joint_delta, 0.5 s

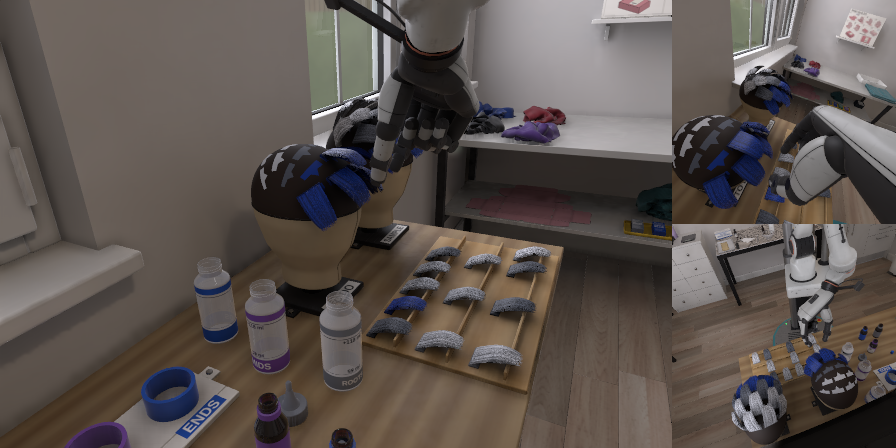R joints -14 8 126 -74 49 128, 600 0 257, 34 9 -94, 27 -96 0, 25, tips 21 34 176, 21 100 178, 9 62 98, -14 58 87, -30 56 79. Torso joints 541. Base. Camera 189 511 449, 66 -64 -39, -71 -70 -4

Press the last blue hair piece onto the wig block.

R494652500431471612501t500499500i500500500m500500506r499500506l501500505 B500500500
